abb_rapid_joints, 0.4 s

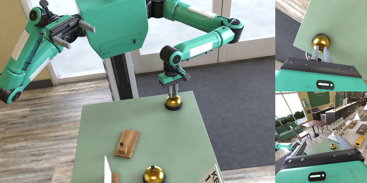R joints 62 53 -13 140 -113 76 38, 481 -222 454, 82 54 -17, 55 -84 -2, 110. L joints 75 38 -79 117 -101 96 83, 493 114 68, 0 0 -100, 10 -99 0, 17. Torso joints 580. Camera 1374 -256 878, -76 18 -63, 32 94 -12
T_ROB_R: MoveAbsJ [61.6,53.1,-12.7,140.2,-112.6,76.0,38.1], vmax, fine, tool0;
T_ROB_R: g_MoveTo 110.0;
T_ROB_L: MoveAbsJ [74.5,38.3,-79.2,116.8,-100.6,95.6,82.5], vmax, fine, tool0;
T_ROB_L: g_MoveTo 16.9;
Set_torso [579.7];

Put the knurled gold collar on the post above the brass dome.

T_ROB_R: MoveAbsJ [61.7,53.0,-12.7,140.1,-112.5,76.0,38.0], vmax, fine, tool0;
T_ROB_L: MoveAbsJ [77.0,38.5,-82.4,116.6,-99.6,93.3,33.8], vmax, fine, tool0;
T_ROB_L: g_MoveTo 8.2;
